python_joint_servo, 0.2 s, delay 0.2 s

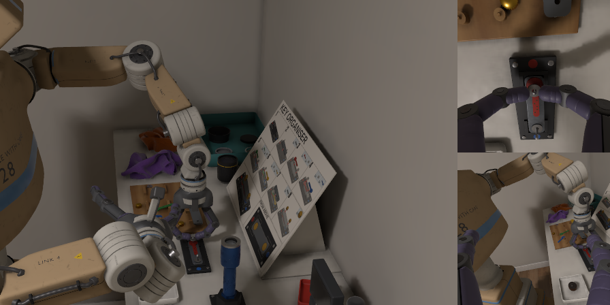R joints 78 51 -66 83 -56 70 154, 384 -162 1131, -29 95 -7, 91 26 -33, 126, tips 0 -74 146, 0 74 147. L joints 100 6 -124 74 -61 17 -6, 451 152 842, -1 1 -100, 97 24 0, 9, tips 0 14 130, 0 -12 130. Torso joints 489. Base. Camera 587 -1134 1716, -4 90 -44, 100 6 3
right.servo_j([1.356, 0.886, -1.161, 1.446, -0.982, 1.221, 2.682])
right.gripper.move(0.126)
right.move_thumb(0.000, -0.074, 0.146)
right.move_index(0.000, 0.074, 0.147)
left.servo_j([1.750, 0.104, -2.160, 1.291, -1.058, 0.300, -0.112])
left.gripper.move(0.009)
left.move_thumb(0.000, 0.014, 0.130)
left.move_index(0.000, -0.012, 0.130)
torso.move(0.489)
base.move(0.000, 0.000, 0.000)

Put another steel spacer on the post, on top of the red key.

left.servo_j([1.737, 0.096, -2.181, 1.282, -1.033, 0.296, -0.108])
left.gripper.move(0.000)
left.move_thumb(0.000, 0.011, 0.129)
left.move_index(0.000, -0.009, 0.128)
